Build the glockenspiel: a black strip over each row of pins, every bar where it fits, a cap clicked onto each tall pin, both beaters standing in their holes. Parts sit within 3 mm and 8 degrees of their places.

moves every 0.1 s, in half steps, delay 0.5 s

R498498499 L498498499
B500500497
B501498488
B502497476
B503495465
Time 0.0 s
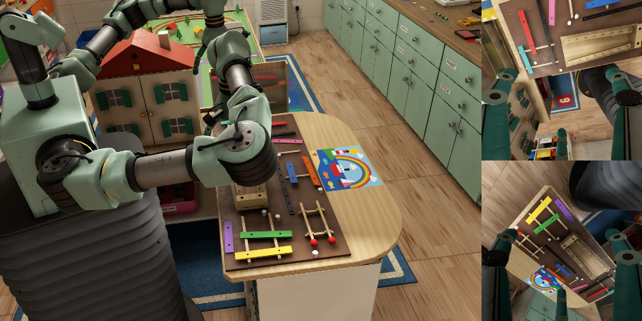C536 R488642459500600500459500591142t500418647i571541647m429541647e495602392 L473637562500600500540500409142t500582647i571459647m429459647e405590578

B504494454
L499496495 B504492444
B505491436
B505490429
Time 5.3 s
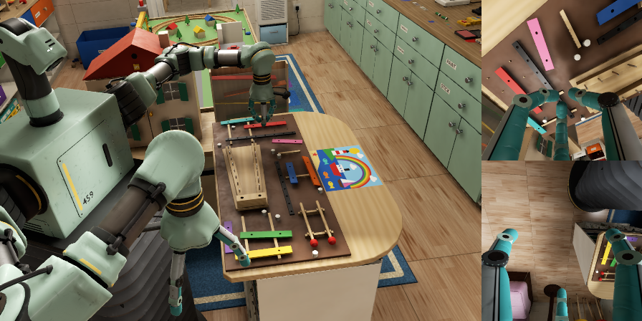C536 R472642364500600500535500594142t500418647i571541647m429541647e430602311 L505690567498600499507500400018t500521646i513492645m487492645e436631572

Lm495497502
hold
hold
hold
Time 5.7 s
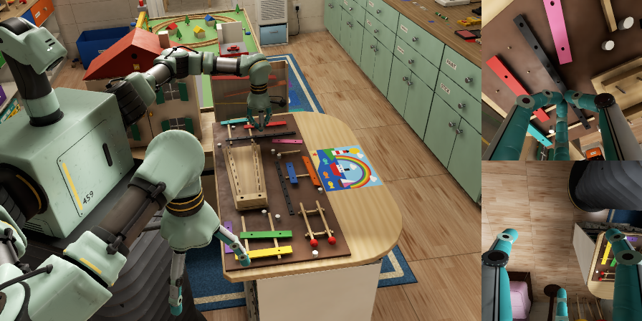C536 R472642364500600500535500594142t500418647i571541647m429541647e430602311 L503703576499600499511500401003t500513643i507496642m493497642e434633572

hold
L497494498
L495492497
hold
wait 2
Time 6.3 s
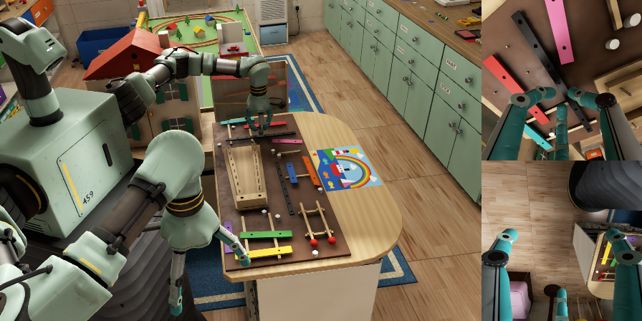C536 R472642364500600500535500594142t500418647i571541647m429541647e430602311 L503704576499600500511500401023t500520647i517491647m483491647e434633572

hold
L498508499
L498520499
L498528499
L498526499
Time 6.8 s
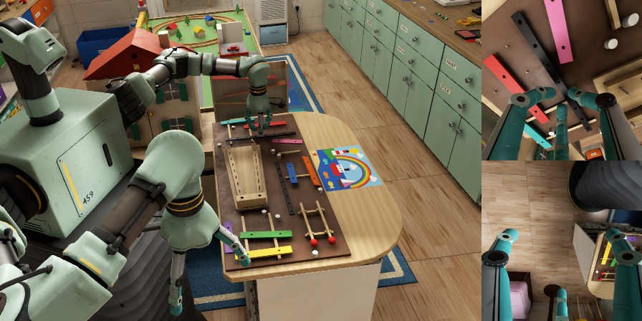C536 R472642364500600500535500594142t500418647i571541647m429541647e430602311 L503703576499600500511500401023t500520647i517491647m483491647e433633572

L498518499
hold
hold
hold
hold
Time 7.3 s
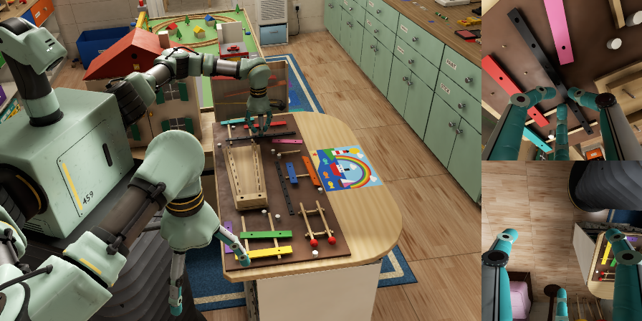C536 R472642364500600500535500594142t500418647i571541647m429541647e430602311 L503706576499600500511500401023t500520647i517491647m483491647e434633572

Lt500494500i496502500m505502500
hold
Lt500494500i495502500m505503500
Lt500500499i495503499m505503499
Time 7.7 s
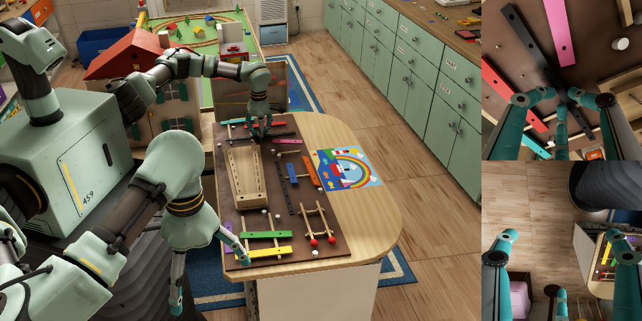C536 R472642364500600500535500594142t500418647i571541647m429541647e430602311 L503709576499600500511500401023t500520647i517491647m483490647e435633572

Li495504499m505504499
Li495504499m506504499
Li496503500m505504500
Li496503500m505504500
Li495503499m505504499
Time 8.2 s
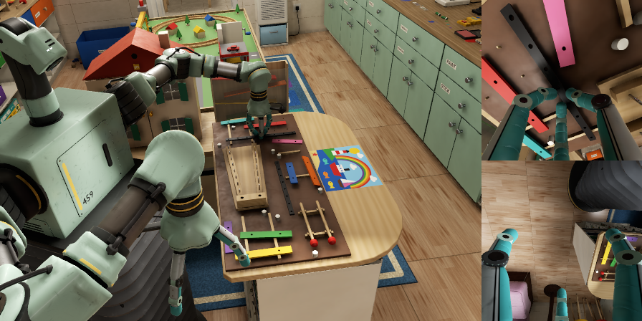C536 R472642364500600500535500594142t500418647i571541647m429541647e430602311 L503709576499600500511500401017t500516648i514491647m486491647e435633572

Li495504499m505504498
Lt500495498i495504497m507505496
Lt500492497i493505495m509506494
hold
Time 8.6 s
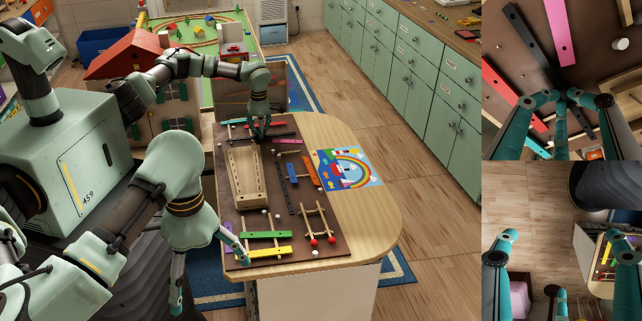C536 R472642364500600500535500594142t500418647i571541647m429541647e430602311 L503709576499600500511500401011t500519647i509494647m491494648e435633572

hold
hold
hold
hold
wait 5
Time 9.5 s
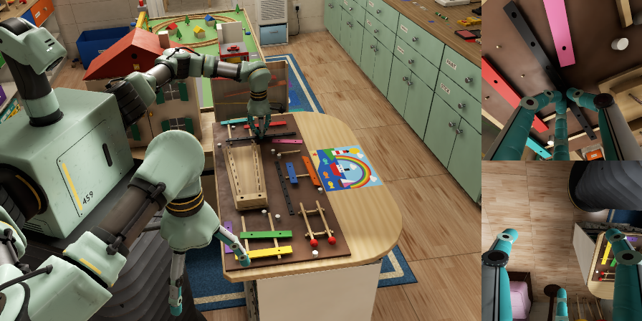C536 R472642364500600500535500594142t500418647i571541647m429541647e430602311 L503708576499600500511500401005t500517647i507496646m494496647e435633572

Lt500493497i493505496m508506495
Lt500493497i492505495m509506495
Lt500493497i491506494m510507494
Lt500494497i490506494m511507493
Lt500493497i489506493m512507492
Lt500492496i487507492m513508491
Lt500491496m514509491
L496496500t500490496i486508491m515509490
L497476498t500489495i485509490m516510489
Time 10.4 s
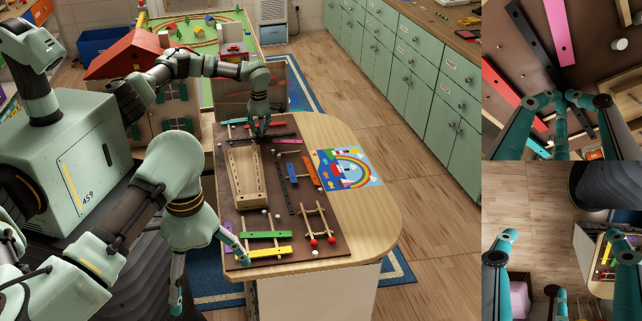C536 R472642364500600500535500594142t500418647i571541647m429541647e430602311 L503708576499600500511500401003t500514645i506496646m495496646e435633572

L495450493502498501500t500488494i484509489m517510488
L494420471500494500500t500487493i483509488m517510487
L490404448500484500500i482510487m518511486
L488414433500466500500t500485492i481510486m519511485
L487432426500446500500i480511486m520512485
L487454423500434500500t500484491i479511485m521512484e503504499
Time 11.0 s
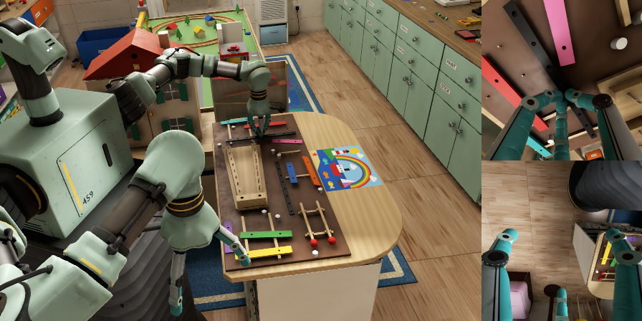C536 R472642364500600500535500594142t500418647i571541647m429541647e430602311 L503708576499600500511500401002t500515646i506497646m495497646e434633572

L488466421500428500500t500483490i479511484m521512483e504514498
L487478419498426499500e506514497
L485484418498424499500e509514496
L485490418498424499500t500483491
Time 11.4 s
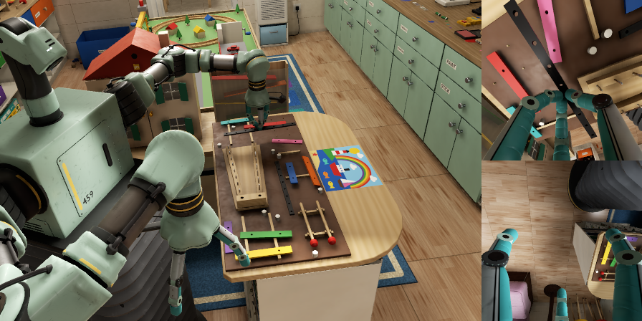C536 R472642364500600500535500594142t500418647i571541647m429541647e430602311 L502694568499600500521500402002t500515646i506497646m496497646e432631573

L485494418498424499500
L486496416498424499500
L486498416498424499500
L486500416498424499500
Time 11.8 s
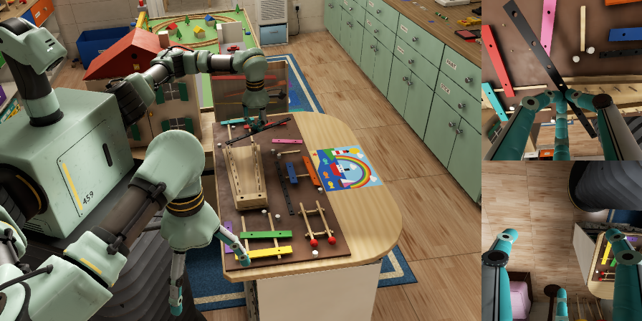C536 R472642364500600500535500594142t500418647i571541647m429541647e430602311 L500690556500600499556499417002t500515646i506497646m496497646e431633572

L486502416501424498500e534482494
L484504415501424498500e538468494
L484510415501428498500e543460493
L486522428498444499500e543464490
